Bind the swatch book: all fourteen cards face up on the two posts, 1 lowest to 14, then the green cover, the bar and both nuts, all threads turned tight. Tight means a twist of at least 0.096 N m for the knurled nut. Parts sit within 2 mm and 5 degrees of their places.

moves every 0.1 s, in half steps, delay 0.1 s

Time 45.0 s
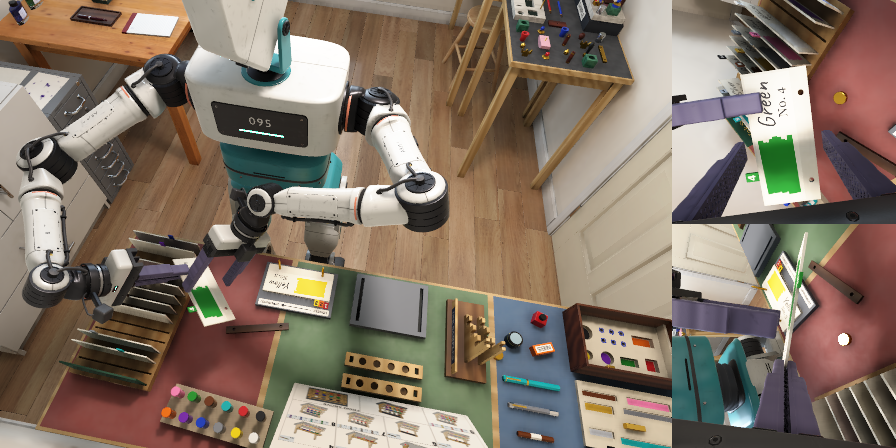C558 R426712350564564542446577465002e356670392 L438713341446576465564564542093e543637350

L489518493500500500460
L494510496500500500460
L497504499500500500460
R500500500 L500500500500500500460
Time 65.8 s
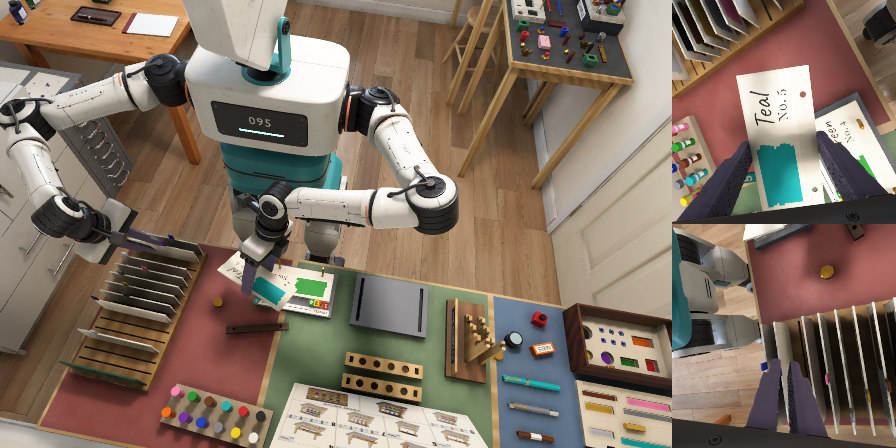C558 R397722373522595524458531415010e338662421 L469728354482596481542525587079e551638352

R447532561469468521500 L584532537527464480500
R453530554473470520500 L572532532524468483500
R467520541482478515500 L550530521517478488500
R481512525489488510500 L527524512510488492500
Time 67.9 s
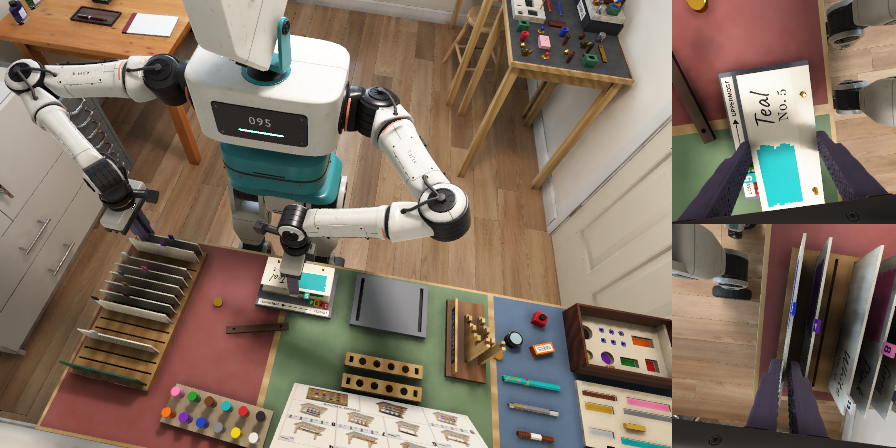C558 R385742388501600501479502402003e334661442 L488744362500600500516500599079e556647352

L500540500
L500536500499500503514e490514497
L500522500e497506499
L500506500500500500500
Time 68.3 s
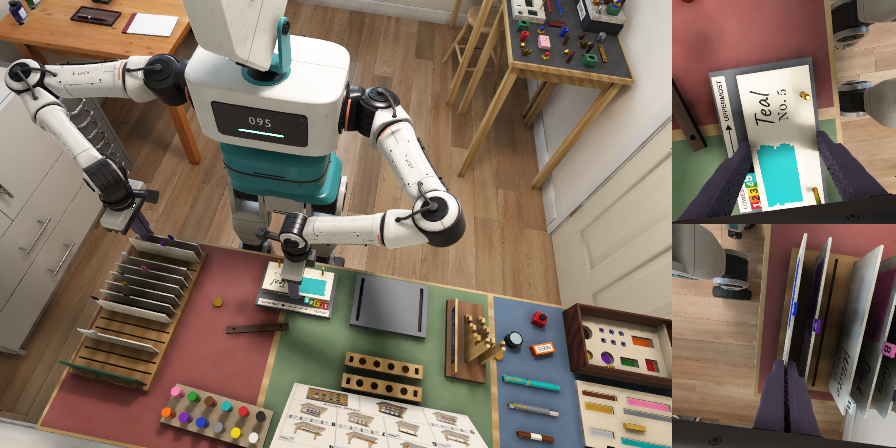C558 R384742388501600501479502402002e334661442 L488751362499600500516501599082e555650351

hold
hold
hold
R500482500 L500478500
R500458500 L498452501
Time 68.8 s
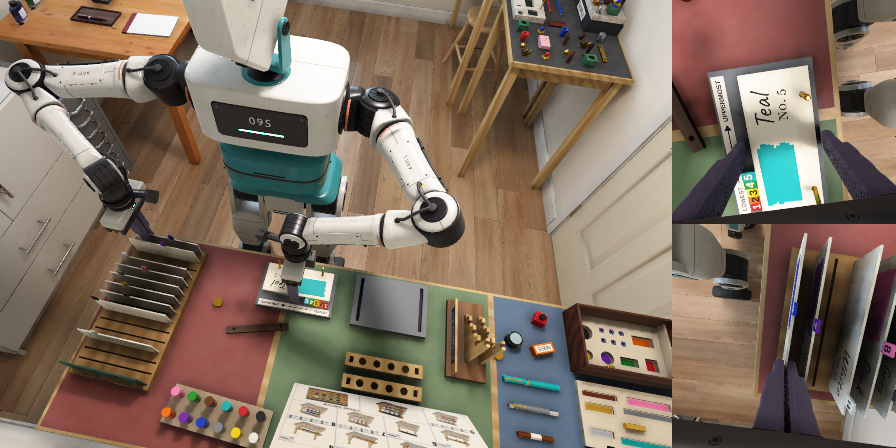C558 R384742388501600502479502402002e334661442 L488750362499600500516500599093e555649351

R500424500 L493426498498504501500
R500396500 L485412494494508502500
R503394501504504499500 L468420486486518509500
R508408499511508494500 L449438480479528513500
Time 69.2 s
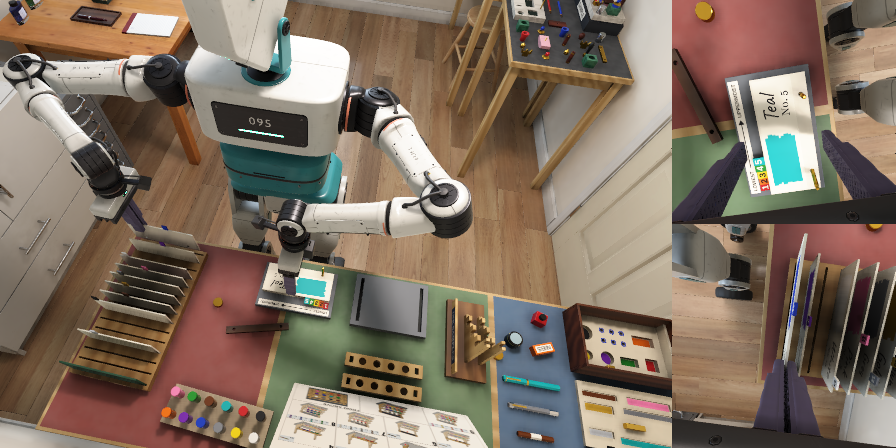C558 R385723388501600501479501402002e334657443 L485734361497600496521504598093e557640353

R525440485519518487500e503496442 L432448475474536517500e479468501
R541472467528526482500e507504415 L425450473470538519500
R558494448533532478500e516512397 L423448472469540521500
R569502436534536476500 L423448474469540521500
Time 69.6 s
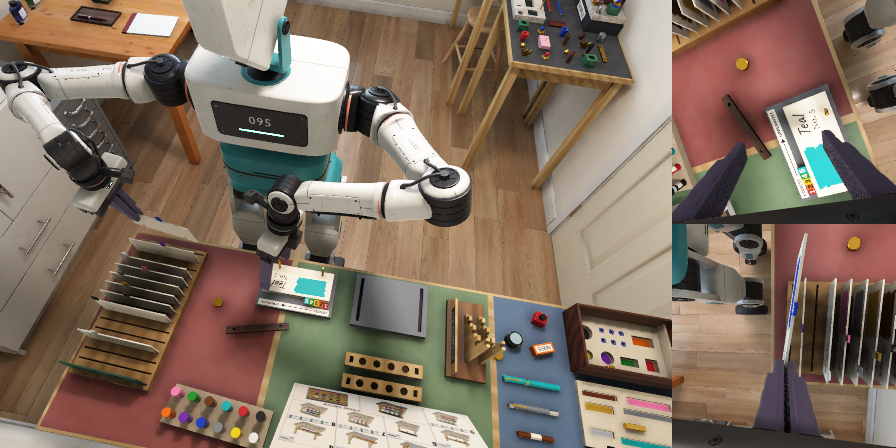C558 R391712383513598517466520408002e336658426 L470722356481596479544528585093e553634353

R573502430534536476500 L423444474471540521500
R575502428534536476500 L422446476471540521500
R574502426532536476500 L421454474471538521500
R574500426532536476500 L426468475474534517500e486504496
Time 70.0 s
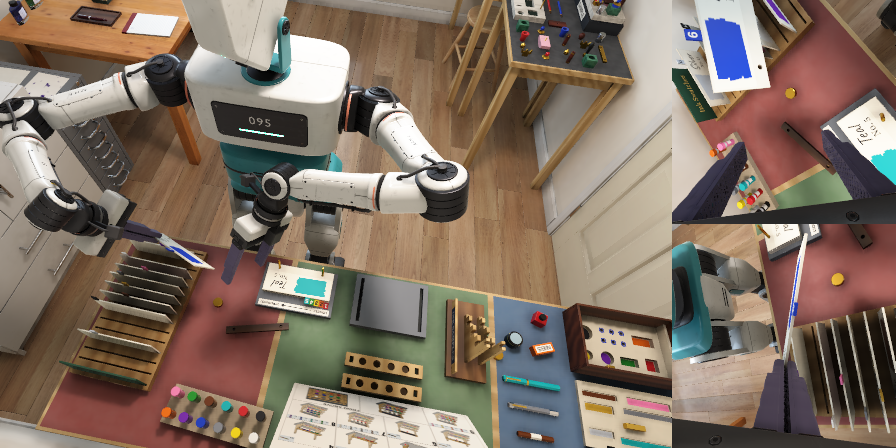C558 R408712368537586536450551430002e345664405 L453710350459585467561553559093e551632353

R572500427532536476500 L434492474481524513500e478512491
R567500430528534478500 L447514476490514508500
R549502447522526484500 L464524483495506504500
R531502466513516489500 L482520489
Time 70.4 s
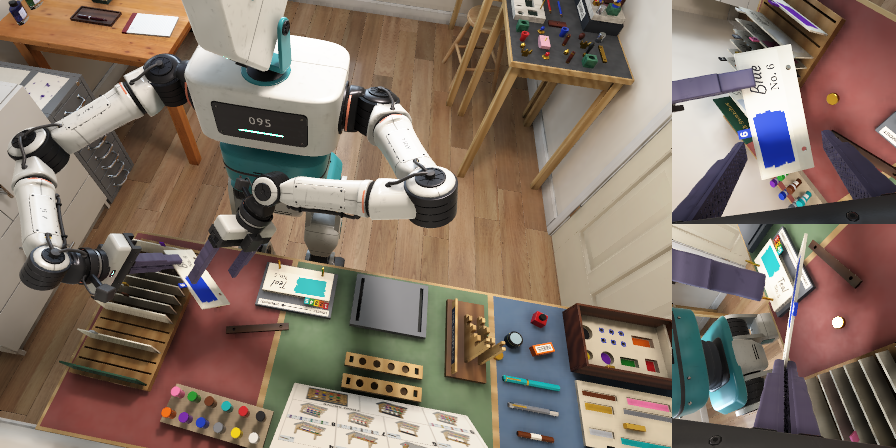C558 R423712353560568543446573459002e354669393 L440710344447577465565564542093e545636351

R516500484504508494500 L492512496
hold
hold
hold
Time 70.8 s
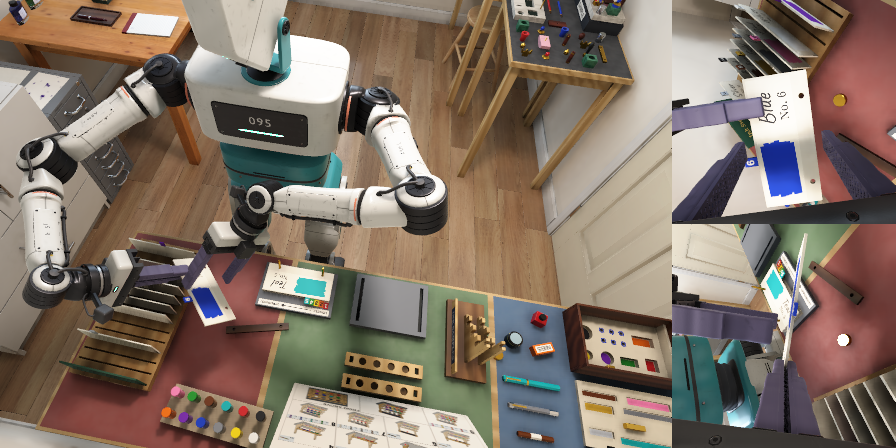C558 R426712350564564542446577465002e356670392 L438712343446577464564564542093e544637350

L496508495
L489516491
L486520490
L487518492502498499460
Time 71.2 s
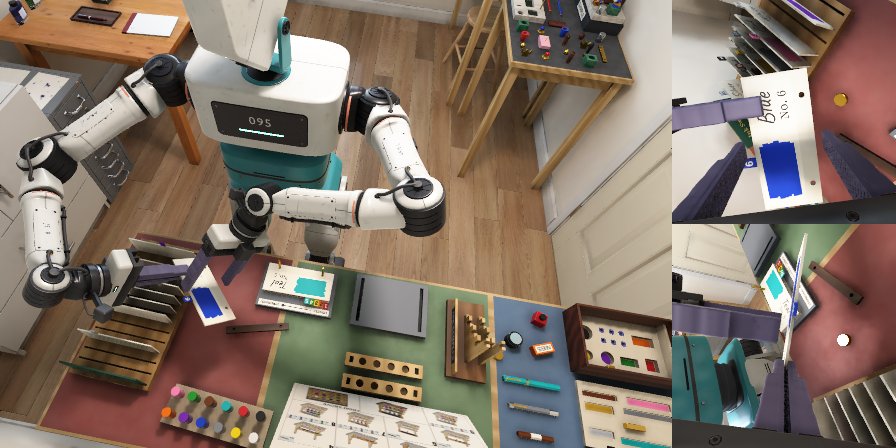C558 R426712350564564542446577464002e356670392 L437714342447577464564564542093e542640349

L492510496503498501460
L497504499501500502460
L502500499498500501460
L500500500500500500490
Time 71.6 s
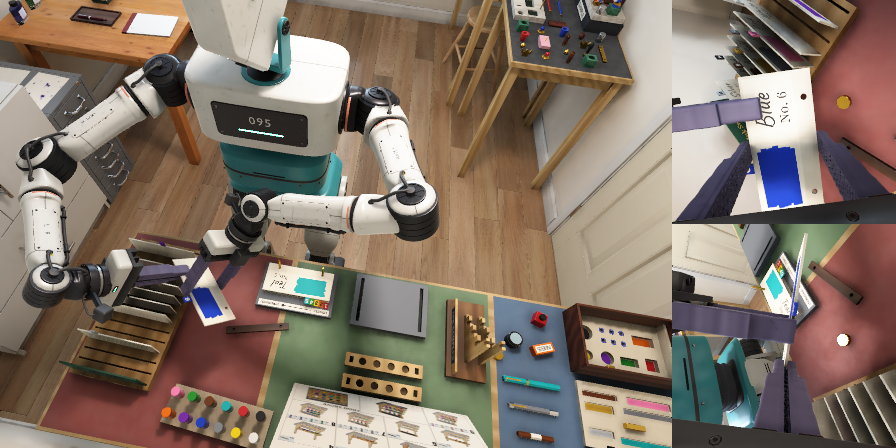C558 R426712350564565542446576464002e355670392 L435716341446577465563564543079e541641349

R498500501502500499500 L500500500500500500490
R500500500502500499518 L500500500500500500490
R500500500
R500500500500500500500
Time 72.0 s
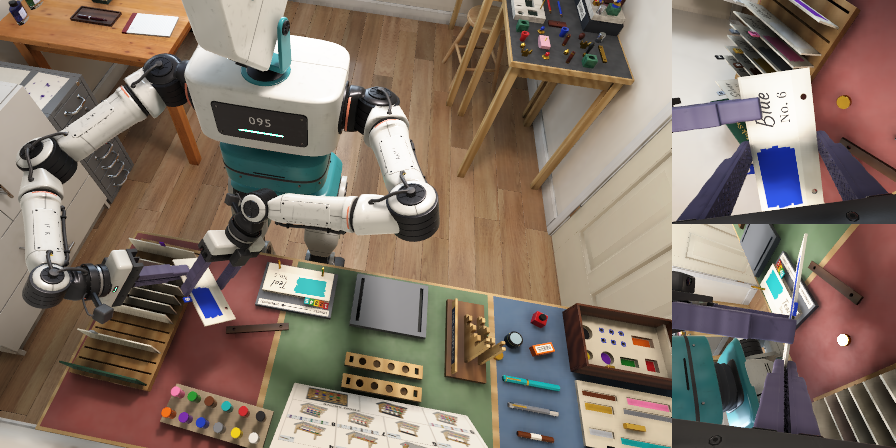C558 R426712350564564542446577465003e356670392 L435716341447577465563564543079e541641349

hold
R497496497
R479480488
R463468483498498501500 L502500499
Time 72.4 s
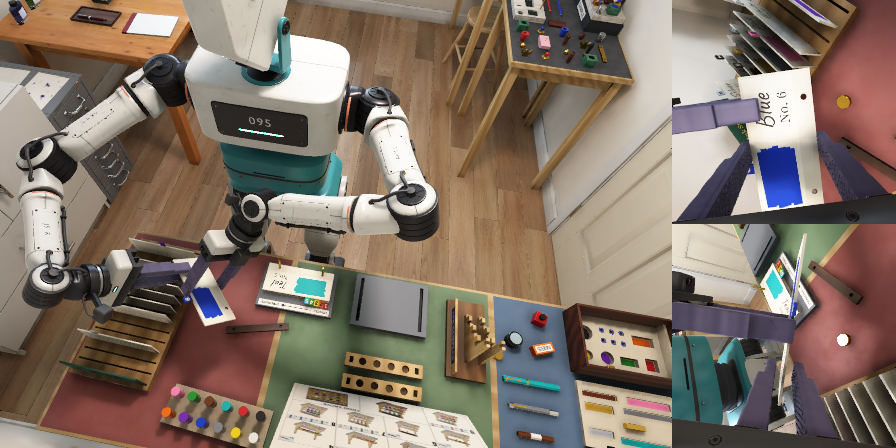C558 R425711349564564542446577465020e356669391 L435716341447577465563564543079e541641349

R460484499492490507500 L511504502503496497500
R460508520483484512500 L527510510508490493500
R454524543476476517500 L549518519516478490500
R445534555471470521490 L570526527523468486500e512490504
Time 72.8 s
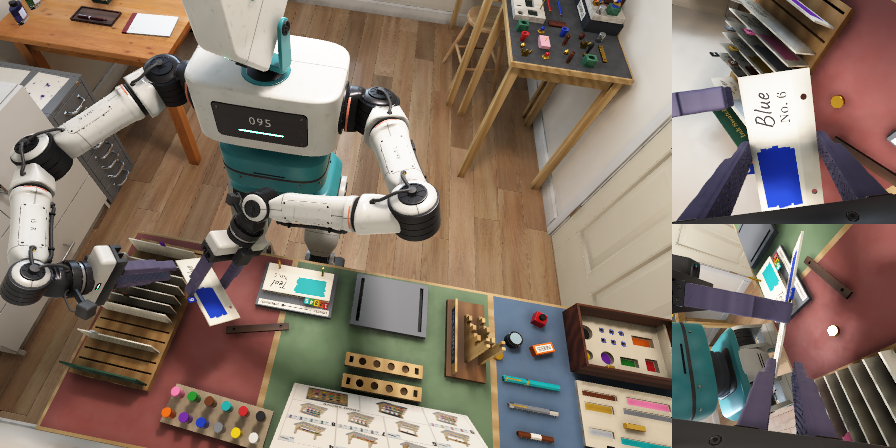C558 R416710351556572541445569453020e352666395 L440718343451580465563560550079e543641349

R444538557468468524500 L584532530528464482500e515488506
R444538557468466524500 L590534535531462479500e516492505
R442536558467466522500 L591532536531462479500e523498505
R441536556467468522500 L591532536531462479500e525502506
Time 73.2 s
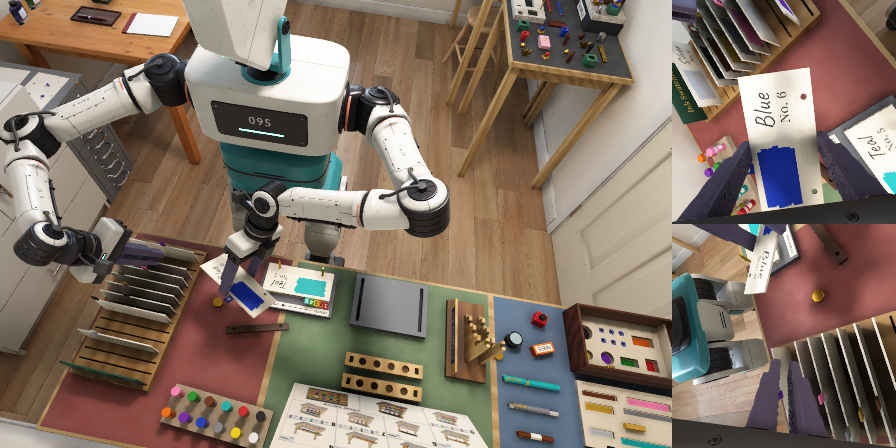C558 R403718364533589532451545425010e342664409 L458725350471592473552539577079e547639351

R443536556470468523500 L591532536531462479500e525508506
R445534555470466523500 L589532537529462479500e532506506
R446532552469468521500 L584532535527464480500
R451528549473472520500 L572530530524468483500
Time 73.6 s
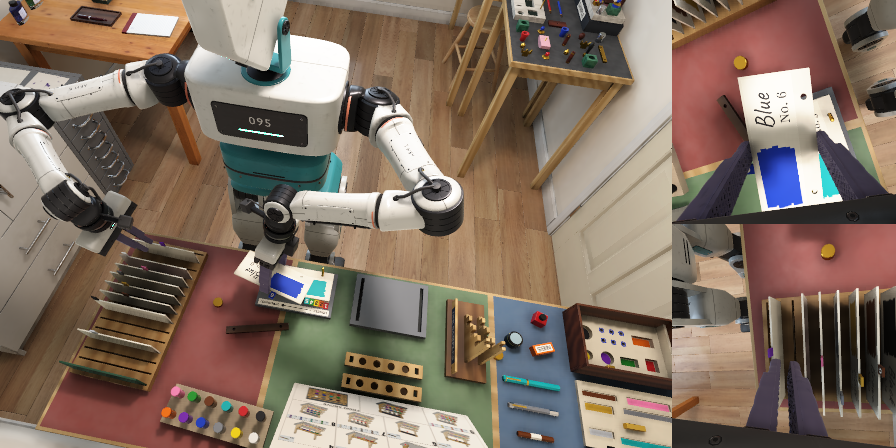C558 R390726376511599513467516407010e336661429 L478732358491599489530513595079e554641352

R466520535480478515500 L550528521517478488500
R479512520489486510500 L527526512508488493500
R489506510495494504500 L510516505503496497500
hold
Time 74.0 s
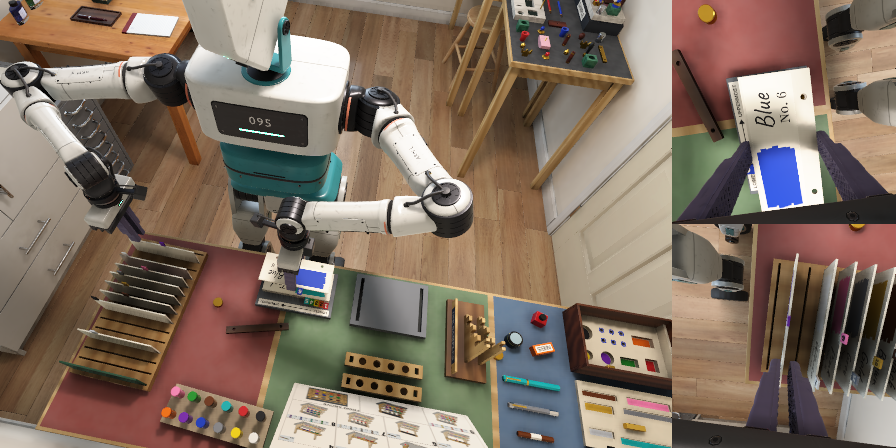C558 R383730382500600500480500402010e334659440 L487737362500600500516500599079e557644353

R500500500
hold
R500502500 L499500498
R500512500 L499504498
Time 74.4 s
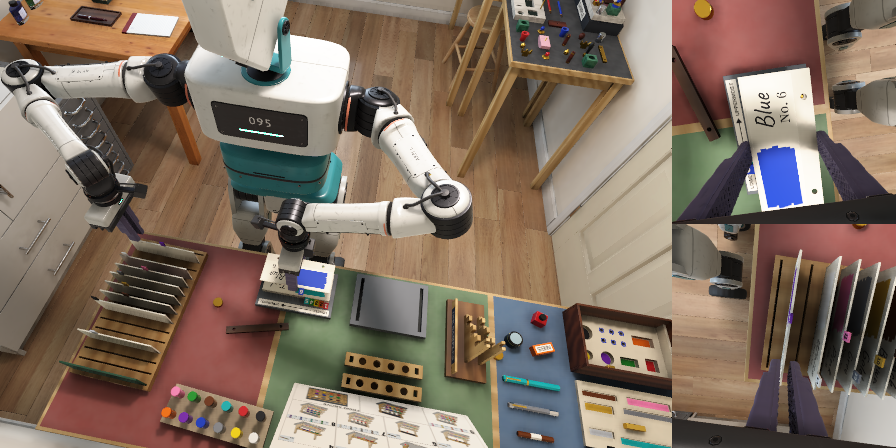C558 R383730382500600500480500402010e334659440 L487738362500600500517500599079e557644352

R500524500 L500512500500498500500
R500538500 L500516500
R500548500 L500516500
R500542500 L500514500
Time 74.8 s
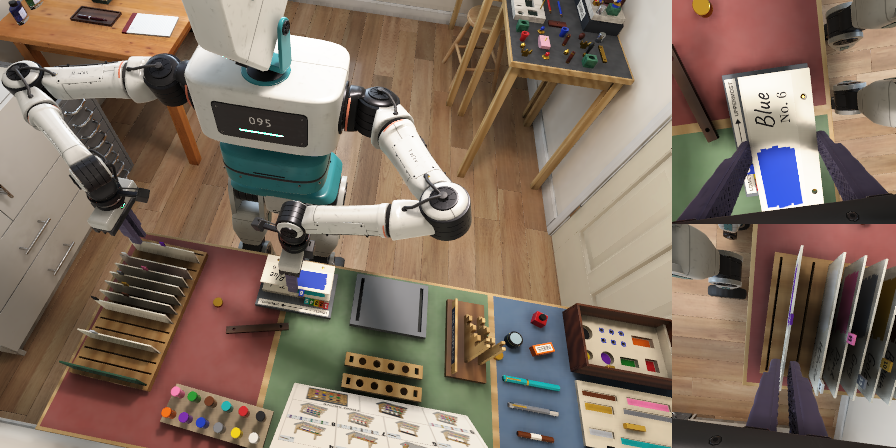C558 R383736382500600500480500402010e334661439 L487740362500600500516500599079e557646352

R500530500 L500512500
R500516500
hold
hold
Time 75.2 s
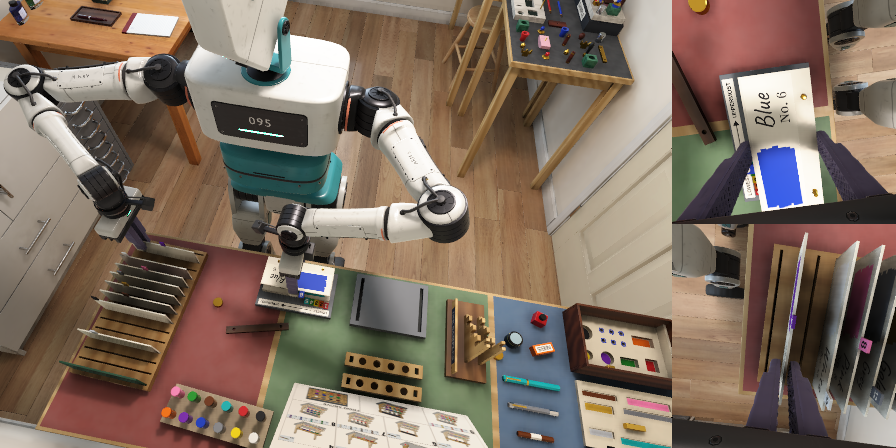C558 R383742382500600500480500402010e335662439 L487742362500600500516500599079e556647352

R500498500501500502490 L500516500
L500530500
R500500500500500500500 L500536500
R500500500 L500534500501500502514
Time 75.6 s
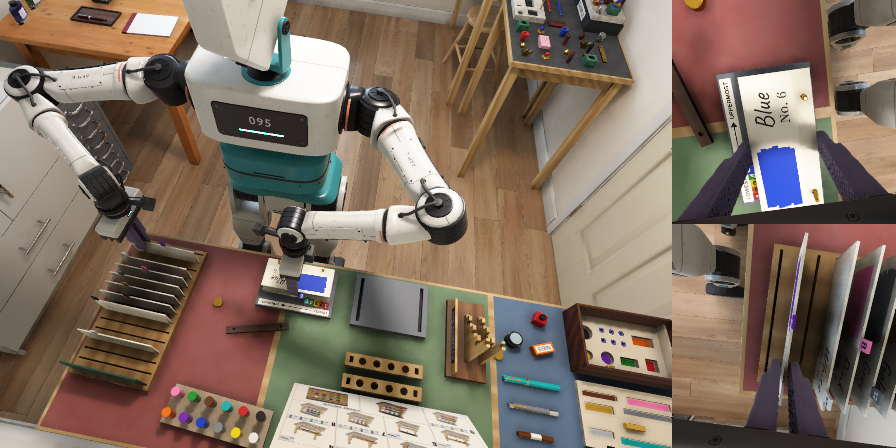C558 R383742382499600500480500402010e335662438 L487746362500600500516500599079e556649351

L500520500
L500506500500500500500
hold
hold
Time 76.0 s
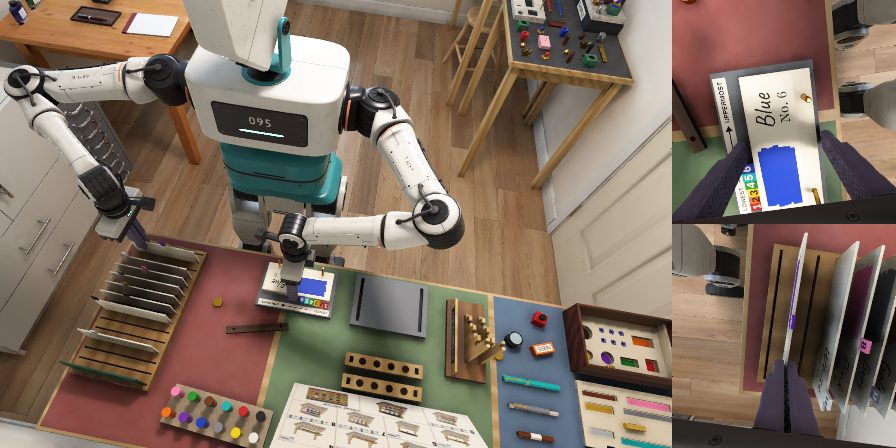C558 R383742382500600500480500402002e335662438 L487750362499600500516500599093e555652351

hold
R500482500 L500476500
R500458500 L499452498
R500422500 L493428498496504501500e504452507
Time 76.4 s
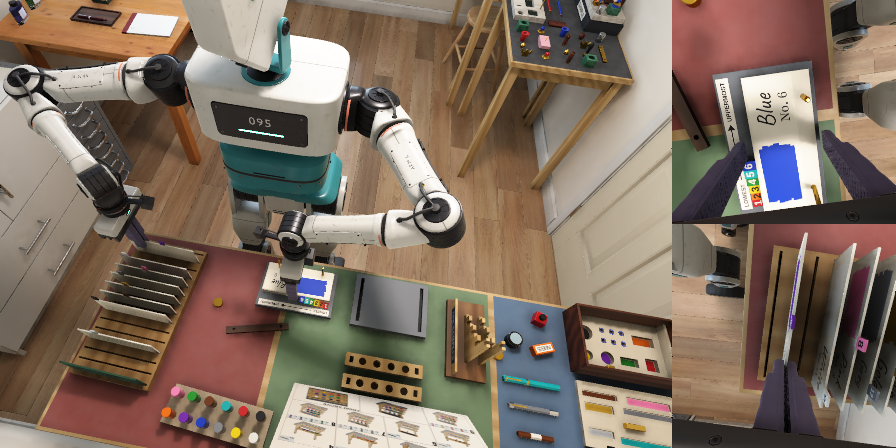C558 R383737382500600500480500402002e334661439 L487745362499600500516500599093e556649352

R502396499 L484414495493510504500e503444509
R507394496505504496500 L464422489486518509500
R517408488511508494500 L445442483479528513500
R537440472519518487500e509494423 L432450479474536515500
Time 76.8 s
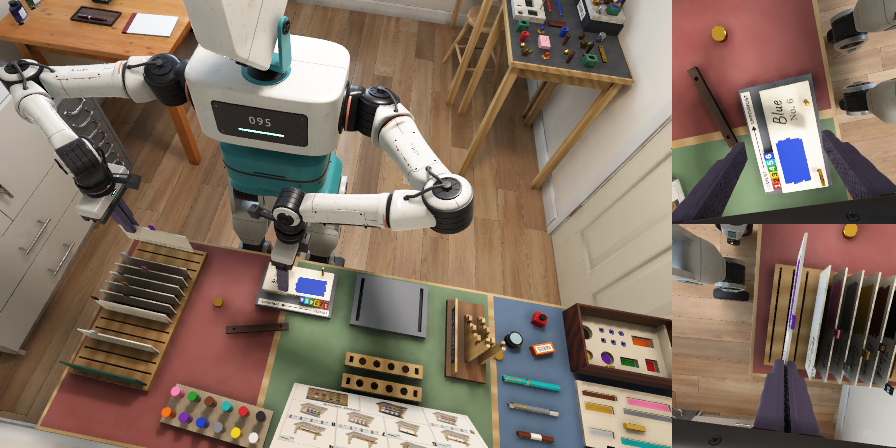C558 R385715381502600503477503403002e335658435 L480729360492599490529512595093e555639353

R554474460528528482500e515500408 L422450476470540519500
R564494453533532478500 L420448477469540521500
R571502448534534476500 L423446478471540521500
R572504446534536476500 L423444478471540521500e486484503
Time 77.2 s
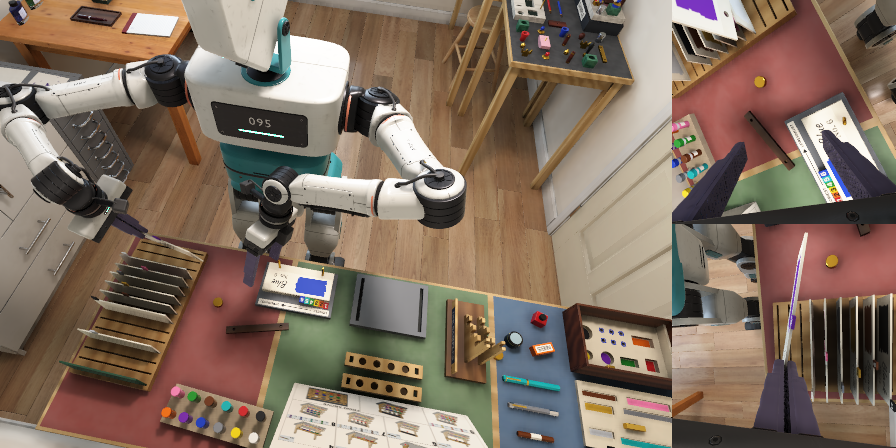C558 R398712371521595524458531415002e340660414 L462717355473592473552538577093e551635353

R570502446534536476500 L421448480471538521500e492484501
R570502444534536476500 L421454480471536521500
R572500444534536476500 L423466478474534517500
R570500444532536476500 L433494477481524513500
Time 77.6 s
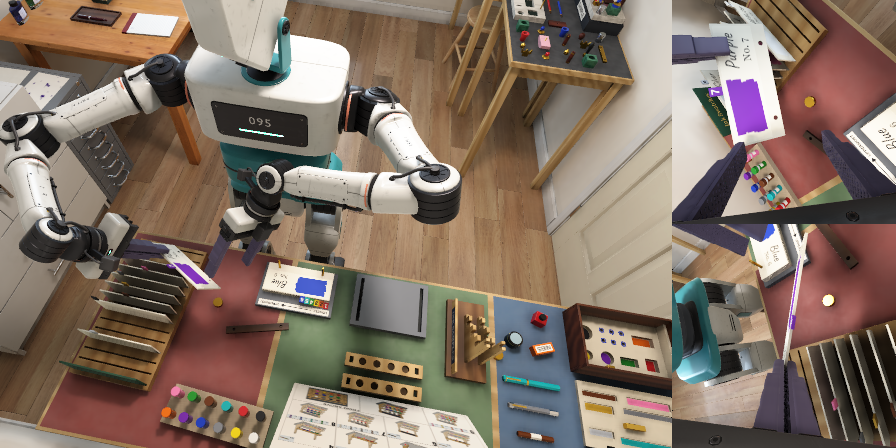C558 R414712359546579540446561441002e349665399 L445707350452580465563560550093e547633352

R562500447528532478500 L448516478490514508500
R547498458521524482500 L465524485496508506500
R529498475513516489500 L481520488499502503500
R513500489505508496500 L492512494
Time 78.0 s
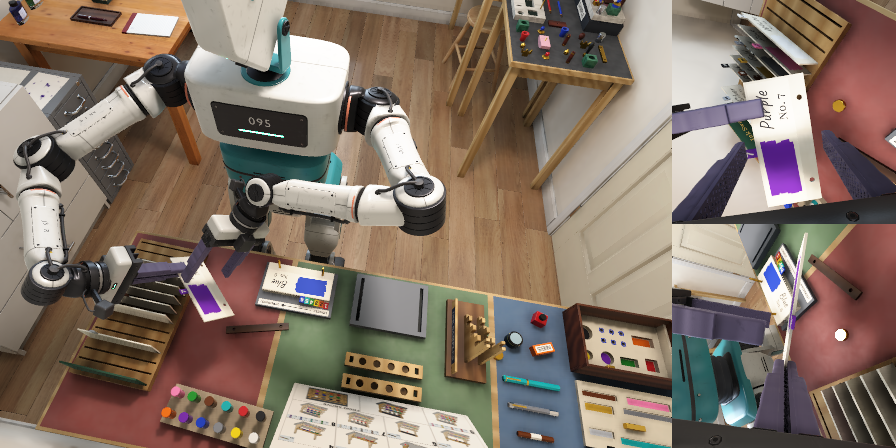C558 R425712350563565543446576464002e355670392 L437711346446577465564564542093e542638350

R503500497502502499500
R500500500
hold
hold
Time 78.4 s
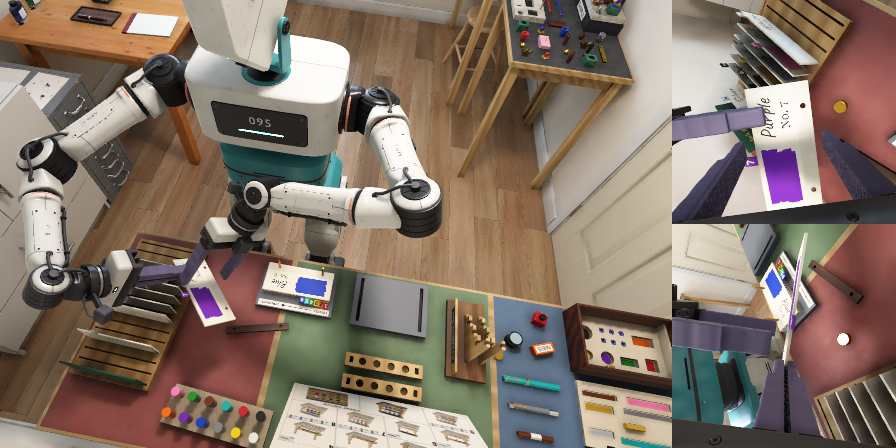C558 R426712350564564543446577465002e356670391 L436712346446577465564564542093e542639350

L494508496
L489516491
L486520490
L487520494500500500460
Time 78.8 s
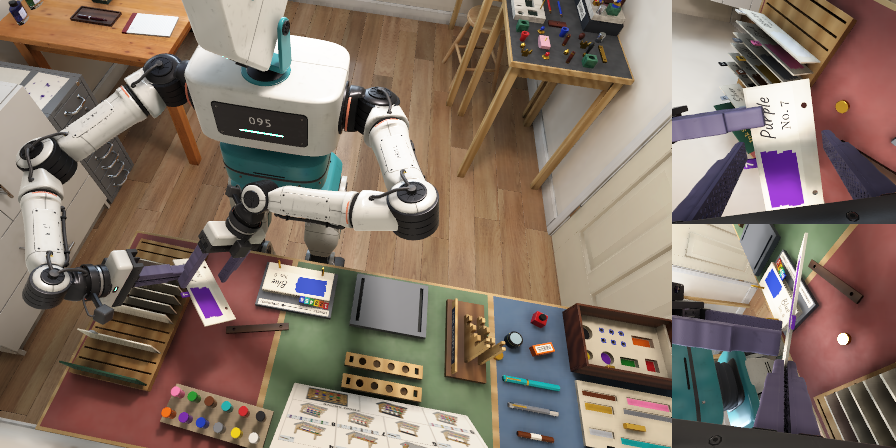C558 R425712350564564543446577465002e356670392 L434715344446577465564564542093e540641349

L492512496500500500460
L497502499500500500460
hold
hold
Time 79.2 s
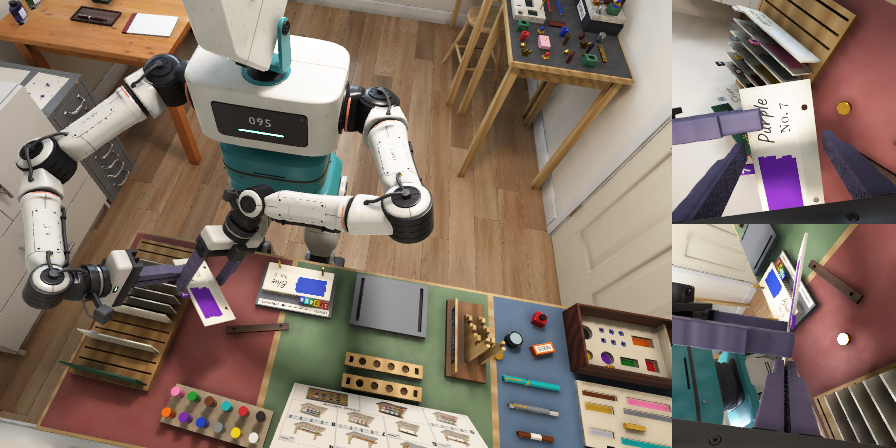C558 R425712350564564543446577465002e356670392 L433716344447577465564564542083e539642349

L500500500498500501490
R500500500500500500518 L500500500498500501490
L500500500500500500490
hold
hold
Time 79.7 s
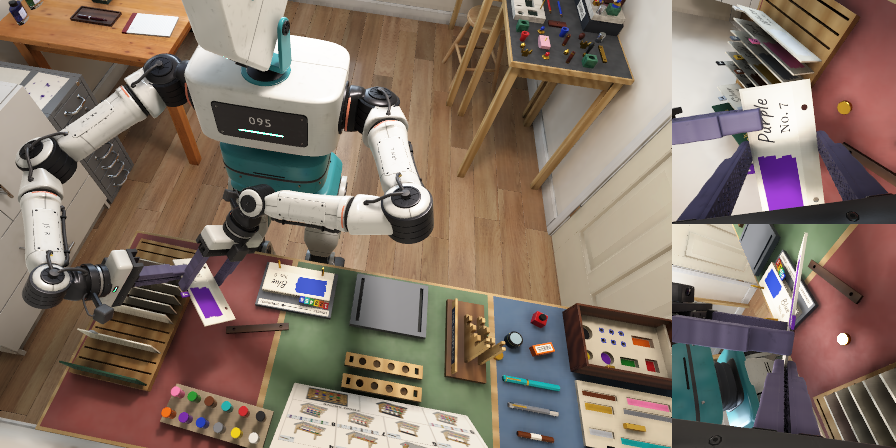C558 R425712350564565542446576465002e356670392 L433716344446577464564564542079e539642349

hold
hold
R497498499
R481482488
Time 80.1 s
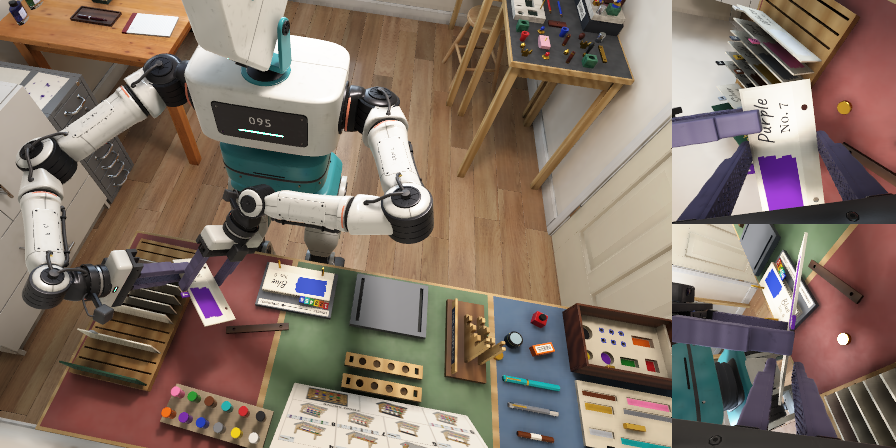C558 R425712350564564543446577465020e356670391 L434716344446577464564564542079e539642349

R461468479496498501500 L503500501
R457484492491492505500 L512504504503496497500
R456508509485484512500 L526510508509488495500e501492502
R450524521476476517500 L548518515518478490500e510486503
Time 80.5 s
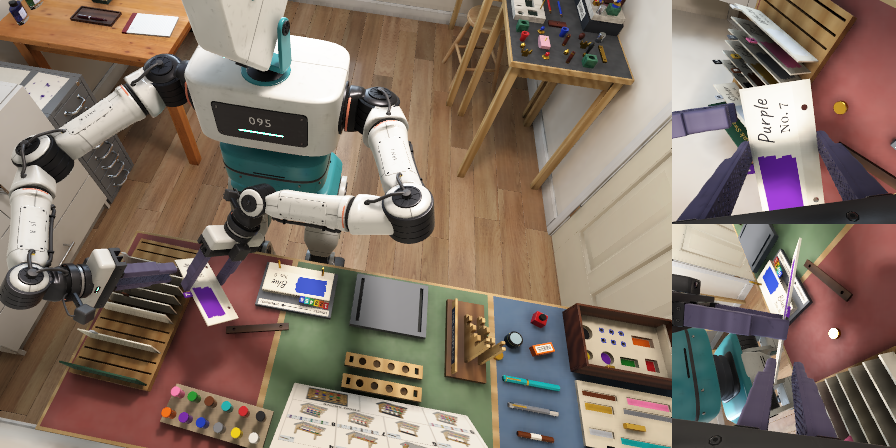C558 R416709348558570542446572457020e355666392 L436717345449579465563562547079e539641349

R442534528469470521490 L569526523524470483500
R436538530468468524500 L583532526527464480500
R436538528468466524500 L586532530529460479500
R438536528467466522500 L588534533531460479500
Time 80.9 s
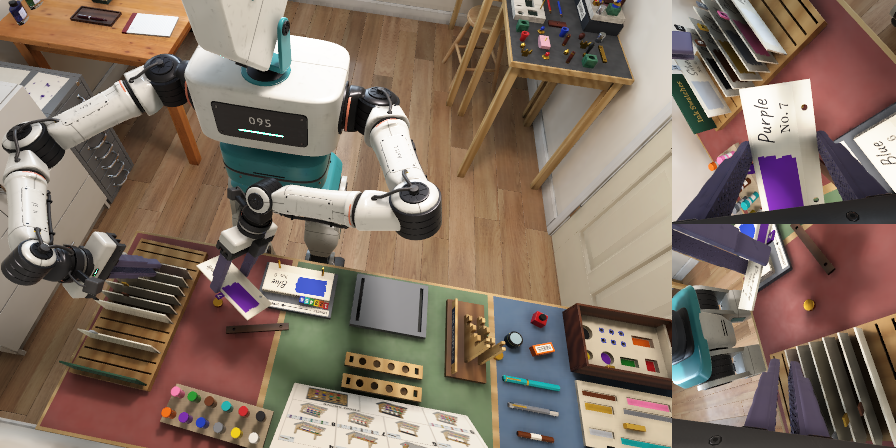C558 R403717355536587534449549429010e348664400 L453724350469591471554542573079e543640350

R438536528467468522500 L589532533531462479500
R436536528468468524500 L588532533530462481500e527504505
R437534526468468524500 L586532534530462481500
R440532523469468521500 L581532532527464480500
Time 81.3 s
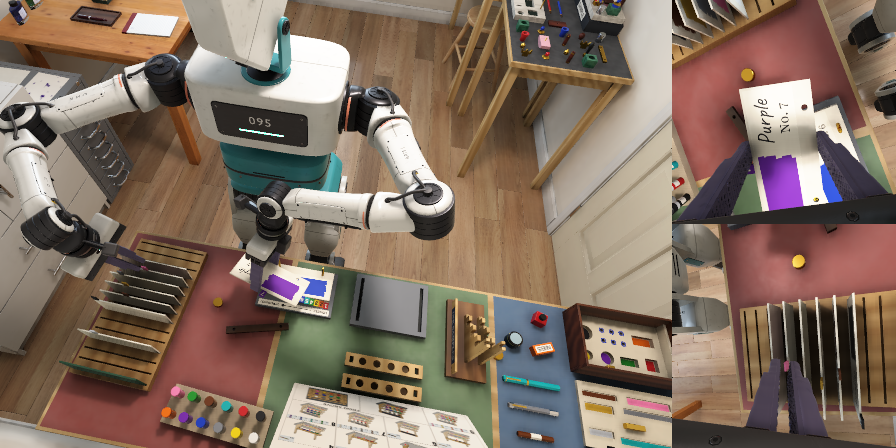C558 R389725360513598516464520409010e341663413 L473731358489599487533516593079e550642351

R446530521473472520500 L571532528526468483500
R459520516480478515500 L549528519517478488500
R476512510486486509500 L525524511508488493500
R489506504 L510514503
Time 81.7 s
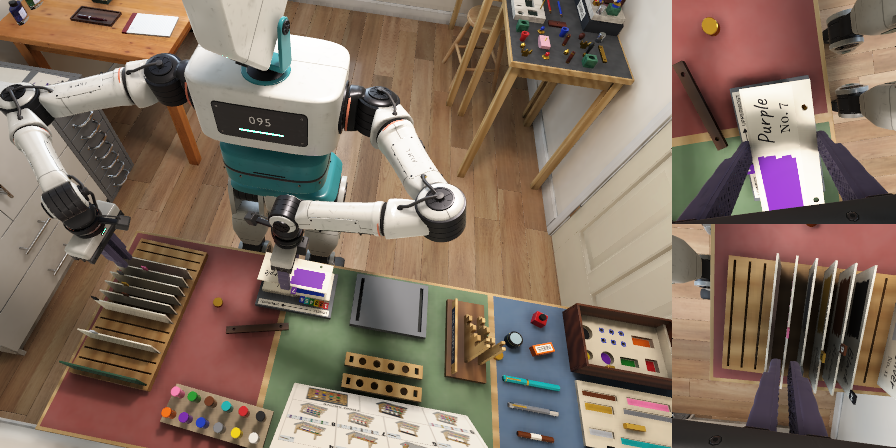C558 R380730364500600500479500402010e337662425 L484737363499600499517501599079e554646351

hold
L500500500
hold
R500502500 L500500500
R500510500 L500506500
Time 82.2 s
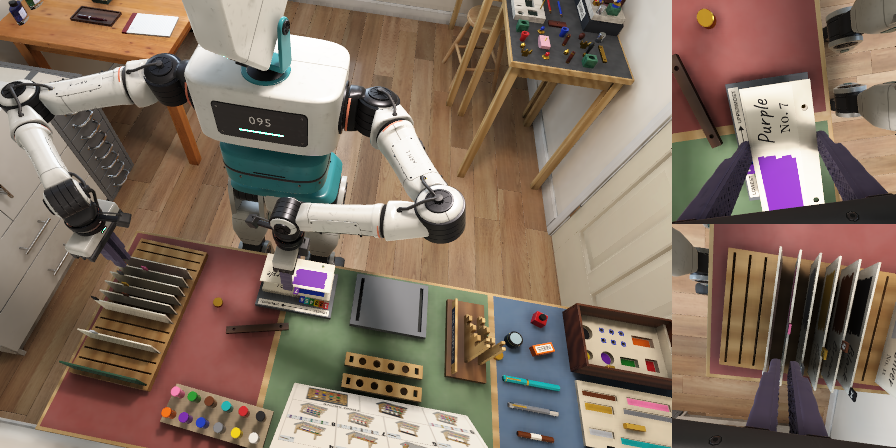C558 R379730364500600500480500402010e336662426 L484738363500600500517500599079e554646351

R501524502 L500512500
R501538502 L500516500503500501500
R500548500 L500518500
R500542500 L500516500500500500500
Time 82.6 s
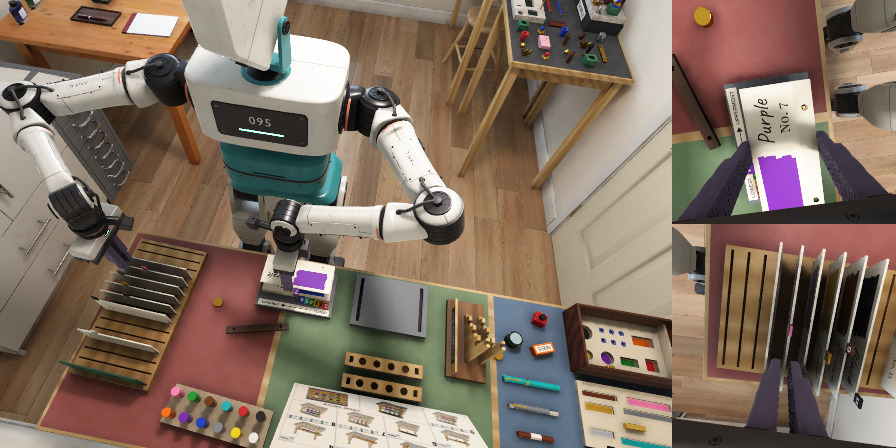C558 R379736364500600500479500402010e337664426 L484740363499600501517499599079e555648351

R500530500 L500510500
R500514500 L500504500
R500504500 L500502500
hold
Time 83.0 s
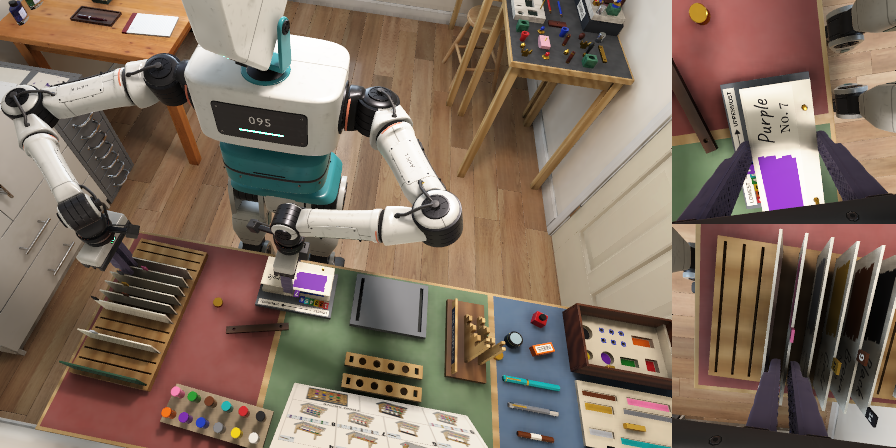C558 R379742364500600500479500402010e337665425 L484742363500600500517500599079e554649351

hold
R500500500500500500490 L500512500
L500526500
L500532500
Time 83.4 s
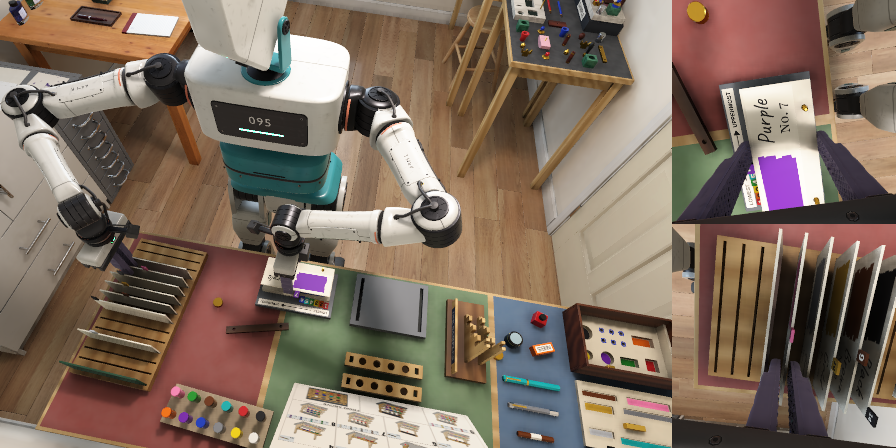C558 R379742364500600500479500402010e337665425 L484745363500600500517500599079e554651351

L500530500500500500514e495514498
Re499494498 L500518500e495504498
hold
hold
